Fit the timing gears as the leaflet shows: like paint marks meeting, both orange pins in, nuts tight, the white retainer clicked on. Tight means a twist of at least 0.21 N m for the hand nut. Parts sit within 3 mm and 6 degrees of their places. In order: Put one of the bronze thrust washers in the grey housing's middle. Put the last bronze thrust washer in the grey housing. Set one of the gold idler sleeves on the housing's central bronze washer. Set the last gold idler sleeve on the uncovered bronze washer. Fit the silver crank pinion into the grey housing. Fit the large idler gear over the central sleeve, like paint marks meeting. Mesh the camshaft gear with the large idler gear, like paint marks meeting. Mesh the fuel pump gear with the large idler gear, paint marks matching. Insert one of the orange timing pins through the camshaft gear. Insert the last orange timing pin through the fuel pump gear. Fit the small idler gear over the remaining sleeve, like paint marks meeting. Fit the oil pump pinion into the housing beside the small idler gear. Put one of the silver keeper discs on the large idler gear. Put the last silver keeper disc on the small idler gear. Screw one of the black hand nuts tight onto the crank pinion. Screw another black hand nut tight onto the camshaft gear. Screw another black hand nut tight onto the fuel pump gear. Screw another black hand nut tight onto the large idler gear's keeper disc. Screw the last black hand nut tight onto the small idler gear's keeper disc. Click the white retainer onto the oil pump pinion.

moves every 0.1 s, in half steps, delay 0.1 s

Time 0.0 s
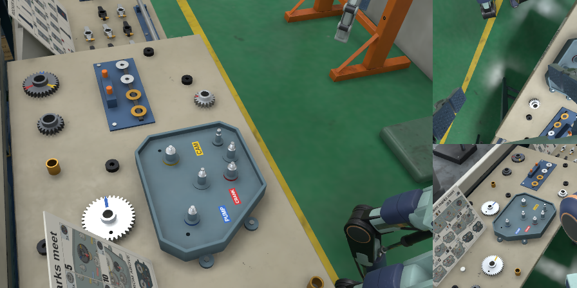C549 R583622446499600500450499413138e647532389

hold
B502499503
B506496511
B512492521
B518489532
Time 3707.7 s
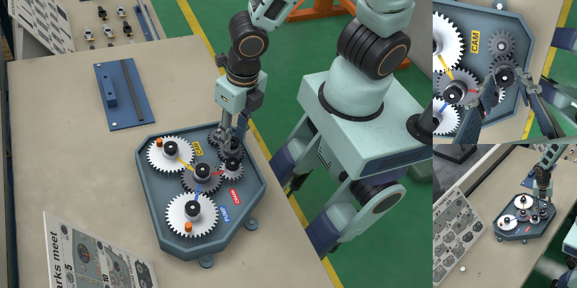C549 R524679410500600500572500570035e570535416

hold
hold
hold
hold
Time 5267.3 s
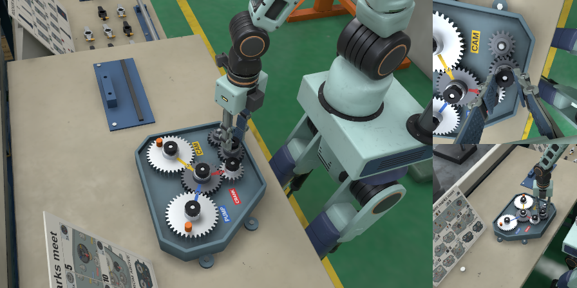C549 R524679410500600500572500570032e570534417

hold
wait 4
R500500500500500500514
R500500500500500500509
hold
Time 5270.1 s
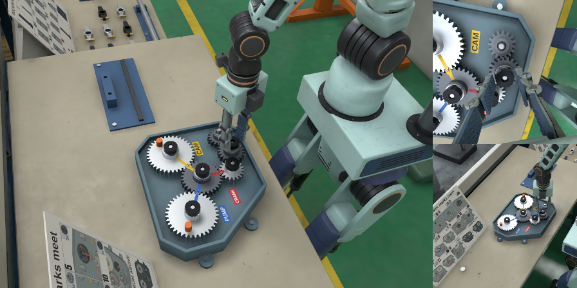C549 R524679410500600500572500570041e570534417

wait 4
R500500500500500500478
hold
hold
hold
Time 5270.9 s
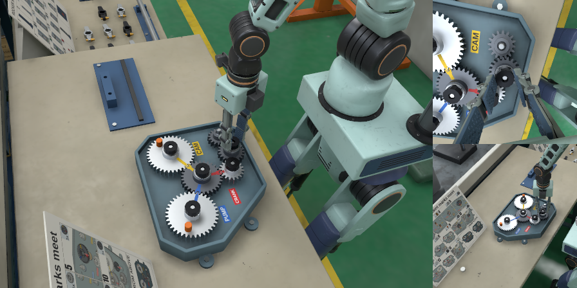C549 R524679410500600500572500570032e570534417

hold
hold
hold
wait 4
R500500500500500500515
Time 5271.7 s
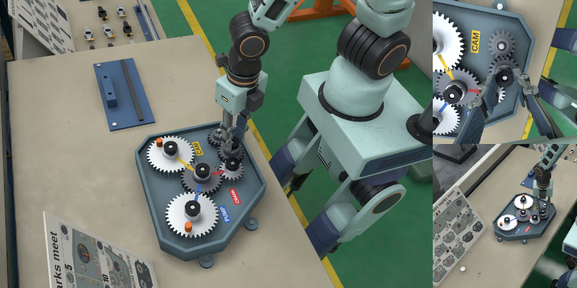C549 R524679410500600500572500570031e570534417

R500500500500500500509
hold
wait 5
R500500500500500500478
hold
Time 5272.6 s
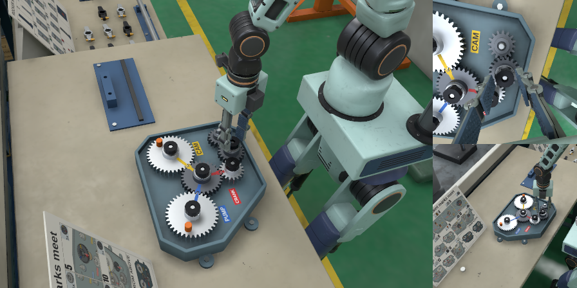C549 R524679410500600500572500570041e570534417

hold
hold
hold
hold
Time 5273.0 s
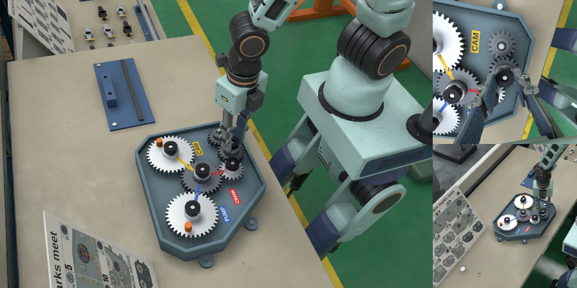C549 R524679410500600500572500570032e570534417

hold
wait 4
R500500500500500500514
R500500500500500500509
hold
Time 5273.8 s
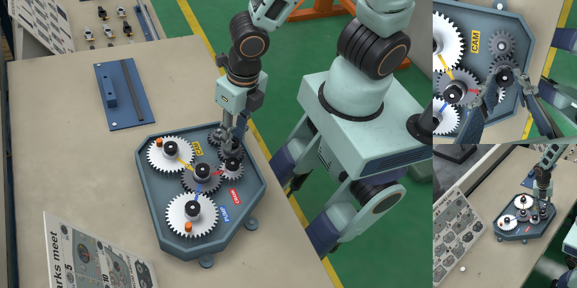C549 R524679410500600500572500570032e570534417

hold
hold
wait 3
R500500500500500500478
hold
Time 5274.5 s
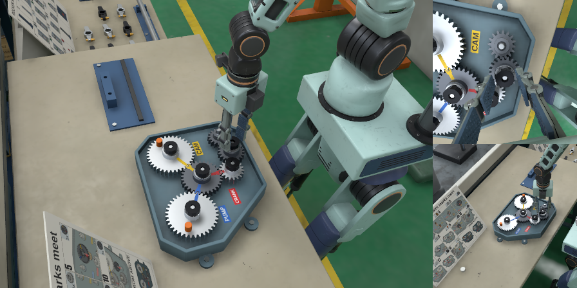C549 R524679410500600500572500570041e570534417

hold
hold
hold
hold
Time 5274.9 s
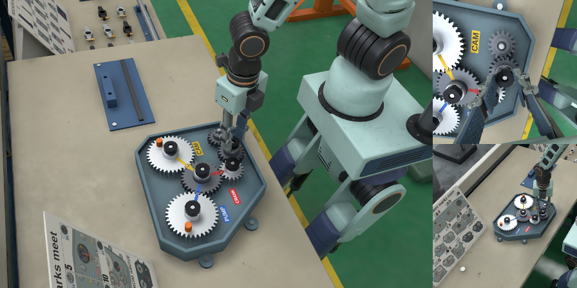C549 R524679410500600500572500570032e570534417

hold
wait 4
R500500500500500500515
R500500500500500500509
hold
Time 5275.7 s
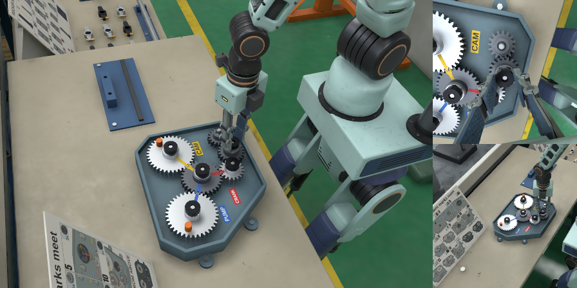C549 R524679410500600500572500570035e570534417

hold
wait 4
R500500500500500500478
hold
hold
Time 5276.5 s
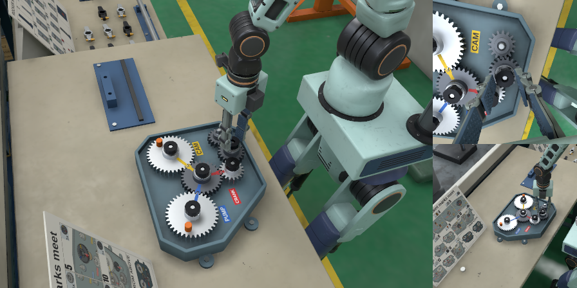C549 R524679410500600500572500570033e570534417

hold
hold
hold
hold
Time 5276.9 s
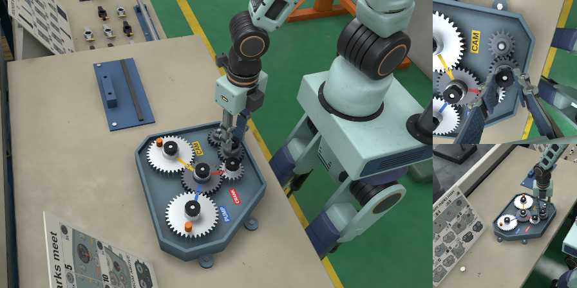C549 R524679410500600500572500570031e570534417

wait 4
R500500500500500500515
R500500500500500500509
hold
hold
hold
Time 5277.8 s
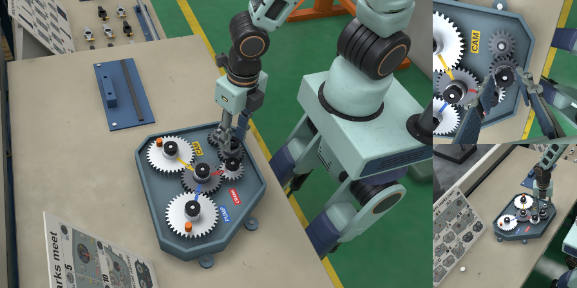C549 R524679410500600500572500570040e570534417

hold
hold
hold
R500500500500500500478
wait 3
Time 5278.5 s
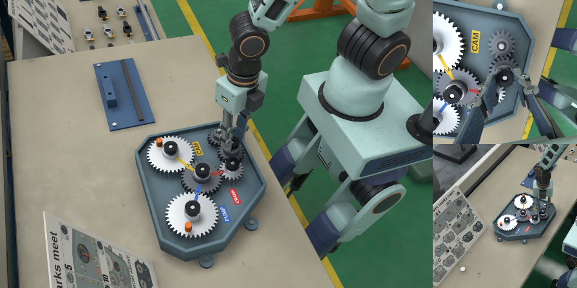C549 R524679410500600500572500570032e570534417

hold
hold
hold
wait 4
R500500500500500500515
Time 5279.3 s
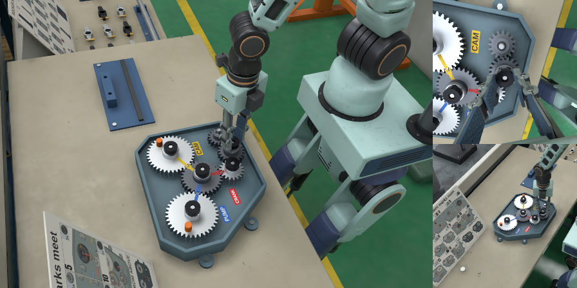C549 R524679410500600500572500570031e570534417

R500500500500500500509
hold
hold
hold
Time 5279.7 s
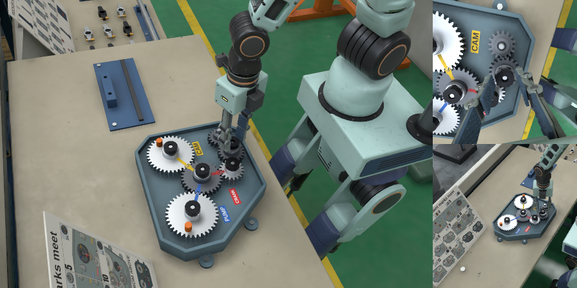C549 R524679410500600500572500570040e570534417

hold
hold
hold
R500500500500500500478
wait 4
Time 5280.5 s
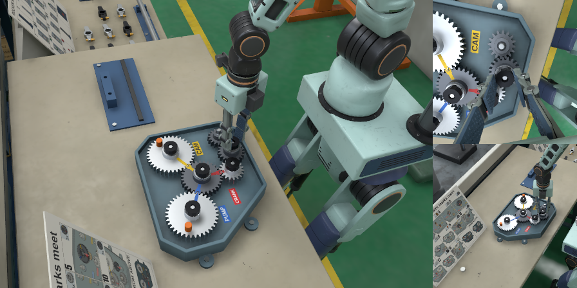C549 R524679410500600500572500570032e570534417

hold
hold
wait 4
R500500500500500500514
R500500500500500500509
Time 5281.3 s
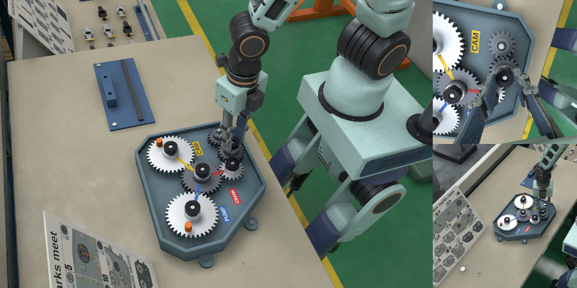C549 R524679410500600500572500570031e570534417

hold
hold
hold
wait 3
R500500500500500500478
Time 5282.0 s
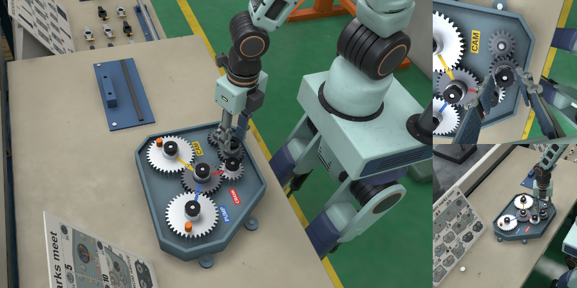C549 R524679410500600500572500570041e570534417

hold
hold
hold
hold
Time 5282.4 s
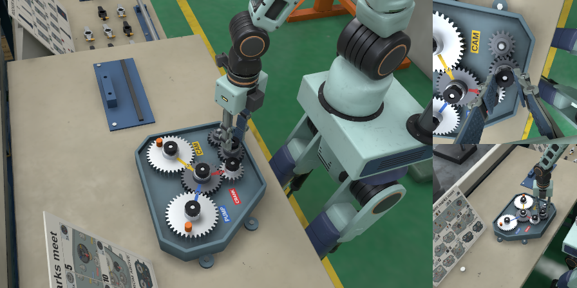C549 R524679410500600500572500570032e570534417

hold
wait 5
R500500500500500500514
R500500500500500500509
hold
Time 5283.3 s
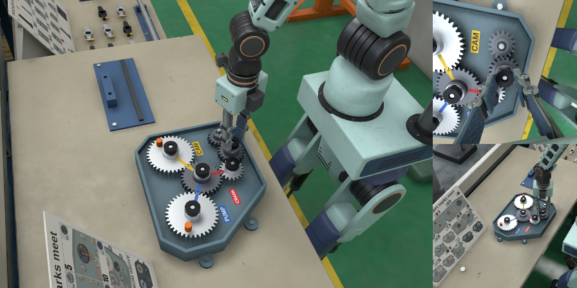C549 R524679410500600500572500570031e570534417

hold
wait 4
R500500500500500500478
hold
hold
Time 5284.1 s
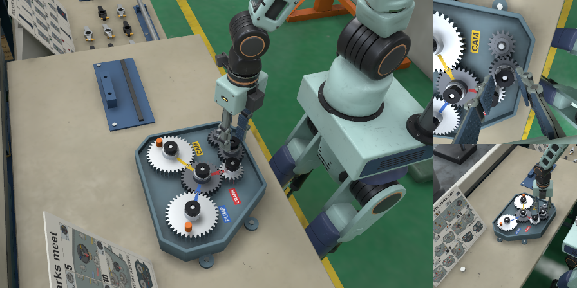C549 R524679410500600500572500570040e570534417

hold
hold
hold
hold
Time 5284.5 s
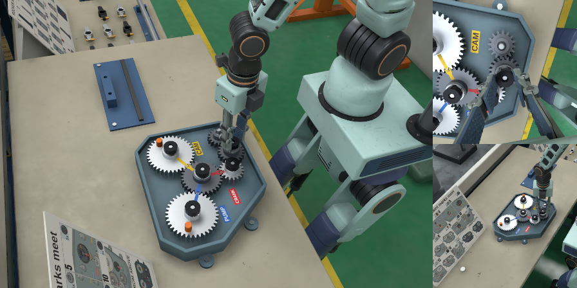C549 R524679410500600500572500570032e570534417

hold
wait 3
R500500500500500500515
R500500500500500500509
hold
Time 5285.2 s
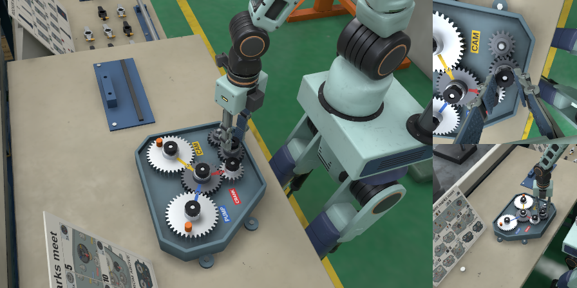C549 R524679410500600500572500570038e570534417

hold
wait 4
R500500500500500500478
hold
hold
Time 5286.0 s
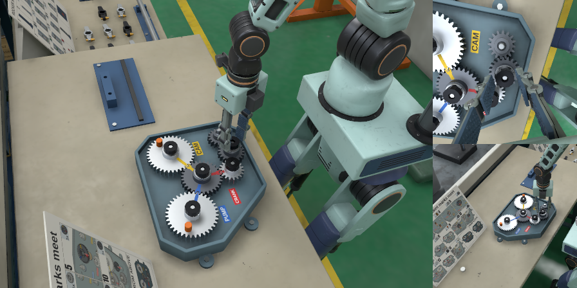C549 R524679410500600500572500570039e570534417

hold
hold
hold
hold
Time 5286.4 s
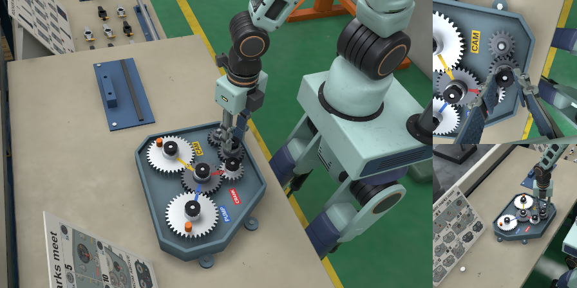C549 R524679410500600500572500570031e570534417

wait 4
R500500500500500500514
R500500500500500500509
hold
hold
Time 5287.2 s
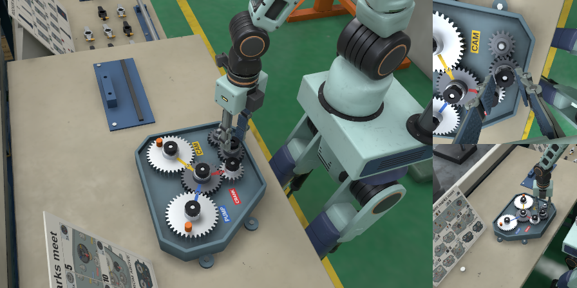C549 R524679410500600500572500570044e570534417

hold
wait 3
R500500500500500500478
hold
hold
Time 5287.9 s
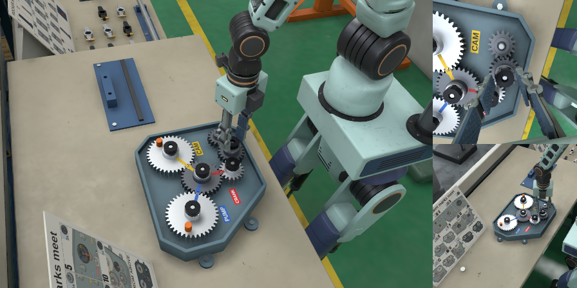C549 R524679410500600500572500570039e570534417

hold
hold
hold
hold
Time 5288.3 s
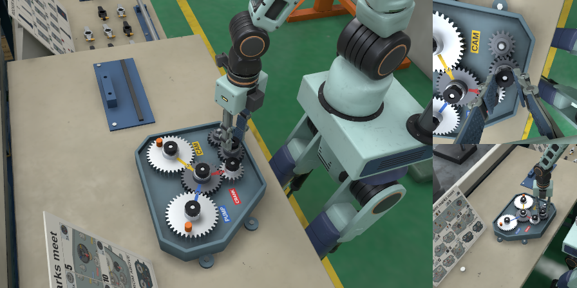C549 R524679410500600500572500570031e570534417

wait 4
R500500500500500500514
R500500500500500500509
hold
hold
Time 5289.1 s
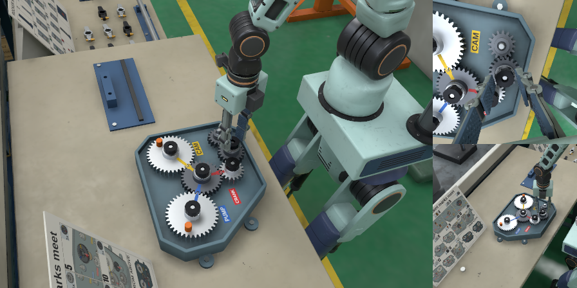C549 R524679410500600500572500570041e570534417

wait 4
R500500500500500500478
hold
hold
hold
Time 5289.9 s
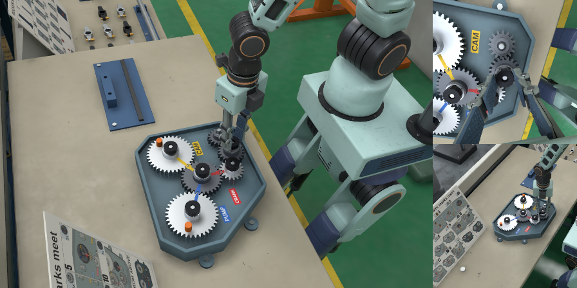C549 R524679410500600500572500570032e570534417

hold
hold
hold
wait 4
R500500500500500500514
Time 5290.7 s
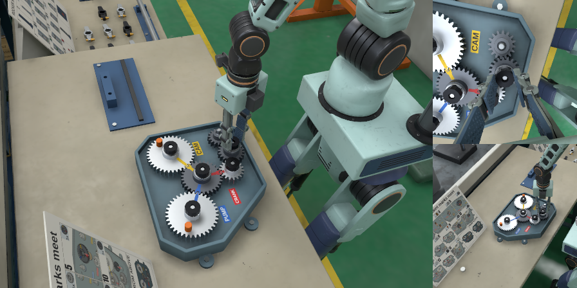C549 R524679410500600500572500570031e570534417

R500500500500500500509
hold
hold
hold
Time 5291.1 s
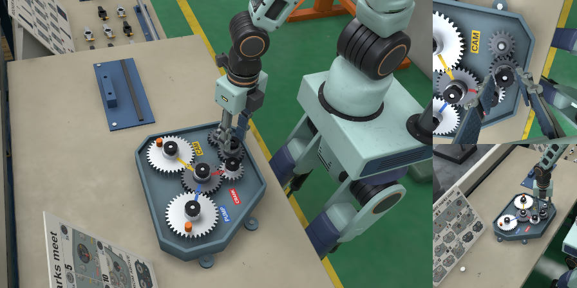C549 R524679410500600500572500570041e570534417

hold
hold
hold
R500500500500500500478
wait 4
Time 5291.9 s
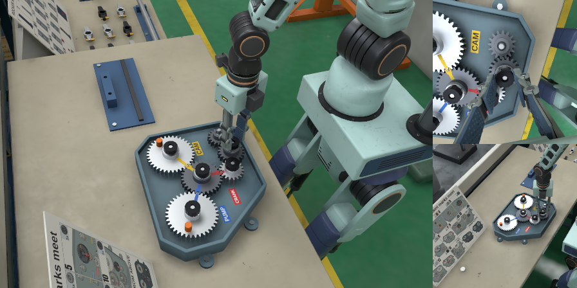C549 R524679410500600500572500570032e570534417

hold
hold
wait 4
R500500500500500500515
R500500500500500500509
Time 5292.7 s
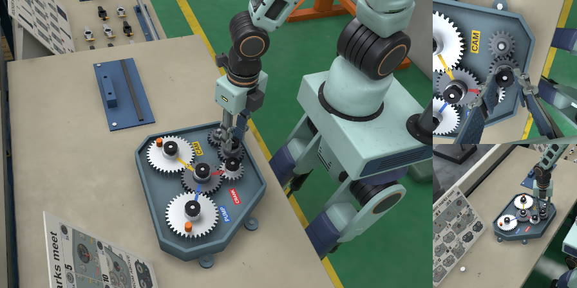C549 R524679410500600500572500570031e570534417

hold
hold
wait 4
R500500500500500500478
hold
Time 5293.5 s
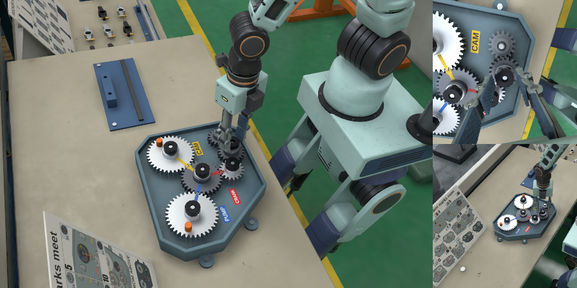C549 R524679410500600500572500570041e570534417

hold
hold
hold
hold
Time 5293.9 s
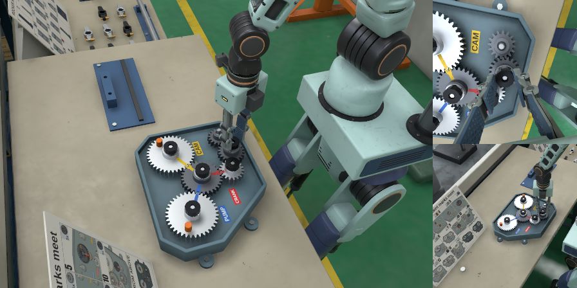C549 R524679410500600500572500570032e570534417

hold
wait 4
R500500500500500500514
R500500500500500500509
hold
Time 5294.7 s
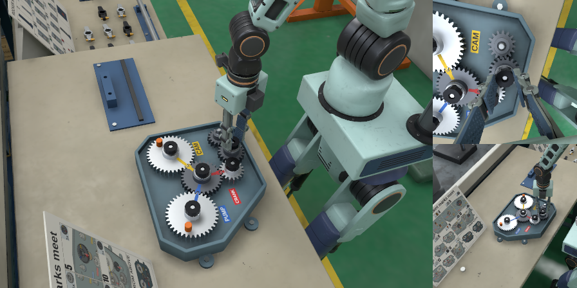C549 R524679410500600500572500570033e570534417

hold
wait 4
R500500500500500500478
hold
hold
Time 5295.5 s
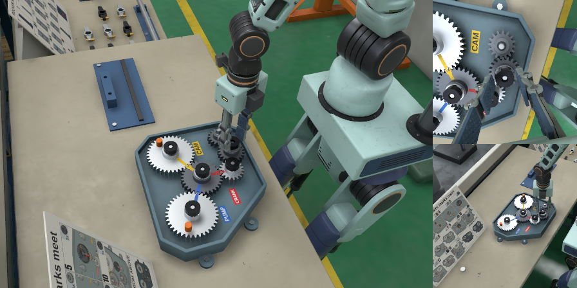C549 R524679410500600500572500570038e570534417

hold
hold
hold
hold
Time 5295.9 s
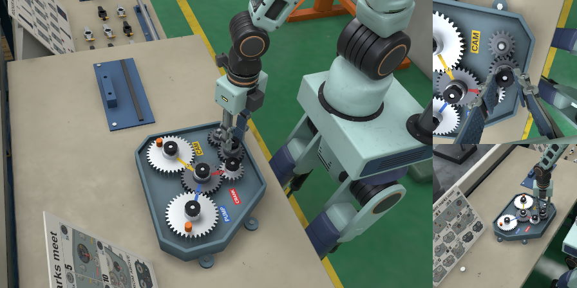C549 R524679410500600500572500570031e570534417

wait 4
R500500500500500500514
R500500500500500500509
hold
hold
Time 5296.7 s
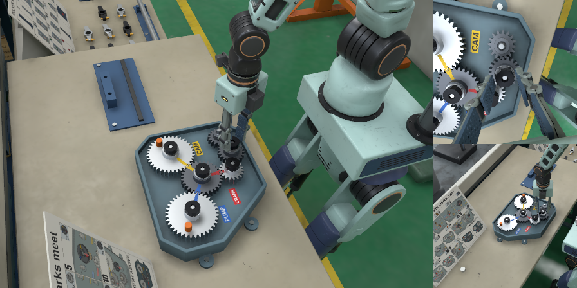C549 R524679410500600500572500570041e570534417

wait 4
R500500500500500500478
hold
hold
hold
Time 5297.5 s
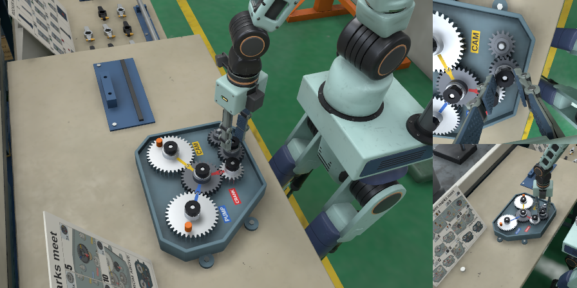C549 R524679410500600500572500570032e570534417

hold
hold
hold
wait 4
R500500500500500500515
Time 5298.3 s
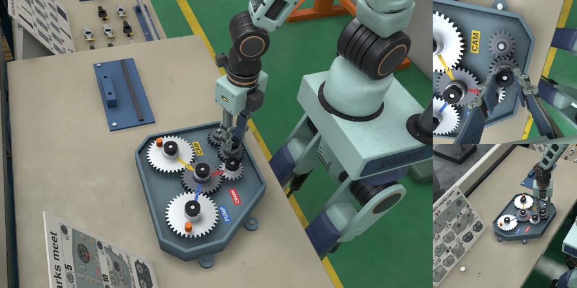C549 R524679410500600500572500570031e570534417

R500500500500500500509
hold
hold
hold
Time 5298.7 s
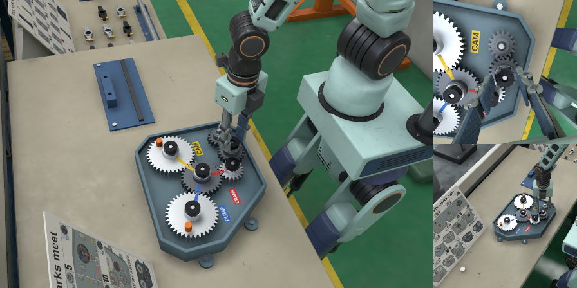C549 R524679410500600500572500570041e570534417

hold
hold
hold
R500500500500500500478
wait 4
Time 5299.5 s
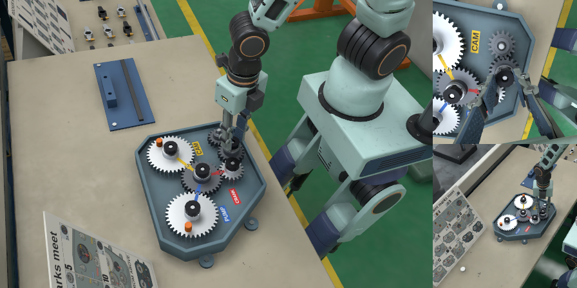C549 R524679410500600500572500570032e570534417

hold
hold
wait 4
R500500500500500500515
R500500500500500500509
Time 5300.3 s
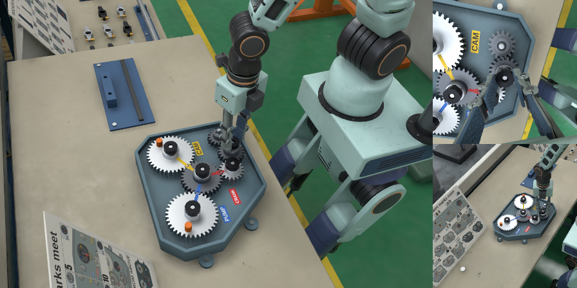C549 R524679410500600500572500570031e570534417

hold
hold
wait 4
R500500500500500500478
hold
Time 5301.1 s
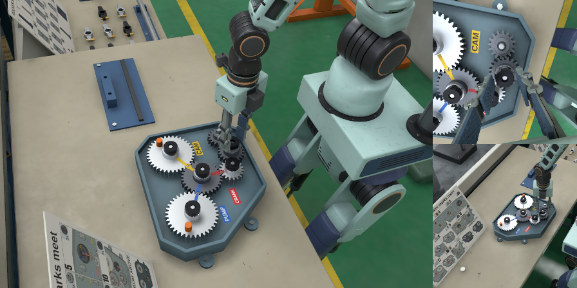C549 R524679410500600500572500570040e570534417

hold
hold
hold
hold
